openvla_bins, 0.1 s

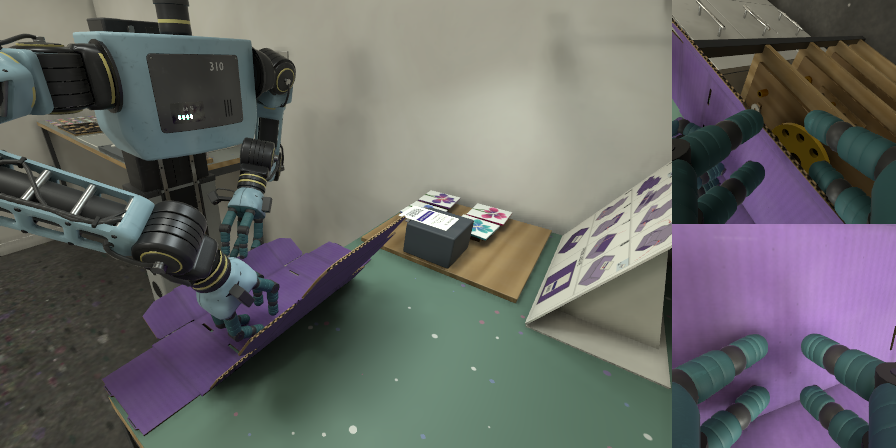R -131 150 560, 28 60 75, 54 -74 39, 19, tips 19 -17 131, 19 18 131, -19 18 131, -19 -17 131. L -199 58 689, -12 96 -25, 9 26 96, 23, tips 19 20 131, 19 -20 131, -19 -20 131, -19 25 132. Base. Camera 416, 3 -89 -45

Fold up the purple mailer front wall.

128 128 128 128 128 128 74 128 127 128 128 128 128 128 128 128 128 127 128 134 127 122 128 128 128 54 128 128 128 128 128 128 128 128 128 128 128 128 128 128 128
